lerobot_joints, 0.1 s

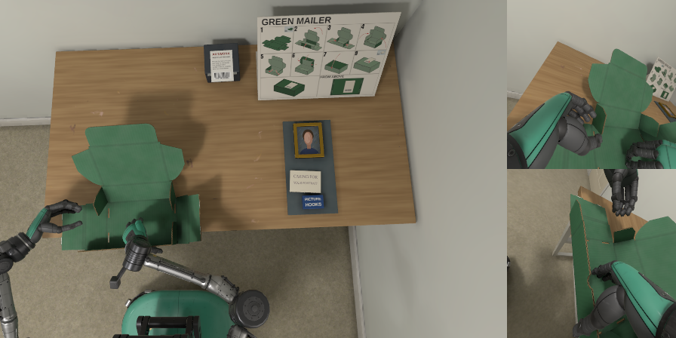R joints 78 30 -69 105 62 -81 12, 490 -12 831, -8 -25 -97, 57 78 -25, 96, tips 15 -10 123, 21 104 125, 4 106 125, -13 105 122, -28 102 103. L joints 23 29 4 110 66 -65 47, 567 189 894, 11 -88 -45, -97 -20 14, 31, tips 15 -24 124, 21 -70 125, 4 -70 125, -13 -70 122, -28 -72 109. Torso joints 176. Base. Camera 526 -355 1928, 18 0 -98, 0 -100 0
{"right_j1.pos": 77.6, "right_j2.pos": 30.3, "right_j3.pos": -69.4, "right_j4.pos": 104.6, "right_j5.pos": 62.1, "right_j6.pos": -81.2, "right_j7.pos": 12.3, "right_grip.pos": 100, "right_thumb_x.pos": 14.9, "right_thumb_y.pos": -9.9, "right_thumb_z.pos": 123.5, "right_index_x.pos": 21.2, "right_index_y.pos": 104.2, "right_index_z.pos": 124.8, "right_middle_x.pos": 3.7, "right_middle_y.pos": 106.0, "right_middle_z.pos": 124.9, "right_ring_x.pos": -12.8, "right_ring_y.pos": 105.3, "right_ring_z.pos": 121.8, "right_little_x.pos": -28.0, "right_little_y.pos": 102.3, "right_little_z.pos": 103.4, "left_j1.pos": 22.6, "left_j2.pos": 29.4, "left_j3.pos": 4.3, "left_j4.pos": 109.9, "left_j5.pos": 66.2, "left_j6.pos": -65.1, "left_j7.pos": 47.0, "left_grip.pos": 33, "left_thumb_x.pos": 14.7, "left_thumb_y.pos": -23.7, "left_thumb_z.pos": 124.4, "left_index_x.pos": 21.3, "left_index_y.pos": -70.2, "left_index_z.pos": 125.4, "left_middle_x.pos": 4.0, "left_middle_y.pos": -70.3, "left_middle_z.pos": 125.0, "left_ring_x.pos": -12.5, "left_ring_y.pos": -70.3, "left_ring_z.pos": 121.7, "left_little_x.pos": -27.6, "left_little_y.pos": -72.3, "left_little_z.pos": 109.5, "t1.pos": 176.2, "forward.pos": 0.0, "left.pos": 0.0, "turn_left.pos": 0.0}

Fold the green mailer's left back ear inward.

{"right_j1.pos": 77.7, "right_j2.pos": 29.2, "right_j3.pos": -70.6, "right_j4.pos": 102.2, "right_j5.pos": 63.0, "right_j6.pos": -83.1, "right_j7.pos": 11.6, "right_grip.pos": 100, "right_thumb_x.pos": 14.9, "right_thumb_y.pos": -8.9, "right_thumb_z.pos": 122.5, "right_index_x.pos": 21.2, "right_index_y.pos": 103.9, "right_index_z.pos": 124.9, "right_middle_x.pos": 3.8, "right_middle_y.pos": 103.7, "right_middle_z.pos": 127.1, "right_ring_x.pos": -12.8, "right_ring_y.pos": 105.3, "right_ring_z.pos": 121.9, "right_little_x.pos": -28.4, "right_little_y.pos": 103.5, "right_little_z.pos": 102.4, "left_j1.pos": 16.2, "left_j2.pos": 29.4, "left_j3.pos": 7.8, "left_j4.pos": 111.9, "left_j5.pos": 72.5, "left_j6.pos": -58.0, "left_j7.pos": 26.1, "left_grip.pos": 33, "left_thumb_x.pos": 14.9, "left_thumb_y.pos": -22.6, "left_thumb_z.pos": 124.6, "left_index_x.pos": 21.4, "left_index_y.pos": -70.3, "left_index_z.pos": 125.4, "left_middle_x.pos": 4.0, "left_middle_y.pos": -70.2, "left_middle_z.pos": 124.9, "left_ring_x.pos": -12.6, "left_ring_y.pos": -70.2, "left_ring_z.pos": 121.8, "left_little_x.pos": -27.7, "left_little_y.pos": -72.1, "left_little_z.pos": 109.5, "t1.pos": 175.5, "forward.pos": -0.1, "left.pos": 0.0, "turn_left.pos": 0.0}
